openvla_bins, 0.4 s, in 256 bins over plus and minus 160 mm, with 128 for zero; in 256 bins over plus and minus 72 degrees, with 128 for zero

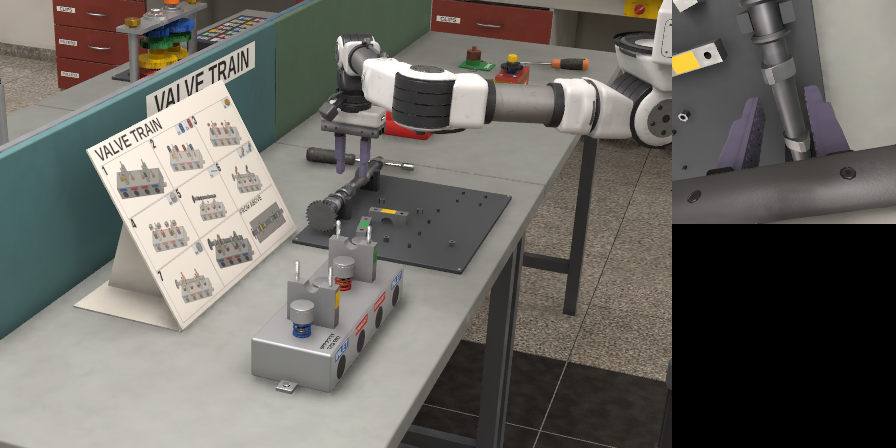R 30 -105 2100, -2 92 40, -93 -17 32, 34. Base. Camera 1671, 3 -92 -39

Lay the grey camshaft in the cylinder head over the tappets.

128 150 138 128 128 128 79 128 128 128
